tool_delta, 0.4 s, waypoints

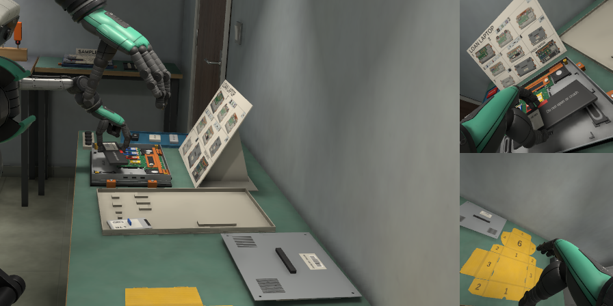R -149 215 1038, 0 100 0, 100 0 -6, 96, tips 15 -12 123, 21 106 124, 4 106 125, -13 107 122, -28 104 102. L -319 581 1995, 2 100 0, -95 2 -32, 50, tips 15 -13 125, 24 -78 125, 7 -78 125, -10 -42 56, -22 -41 51. Base. Camera 658, 2 27 96, 100 -8 0

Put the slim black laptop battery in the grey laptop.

R499500500500500500500 L456517514500500515486t503464491i498518497m499518496r500500500l500500500 B500501500
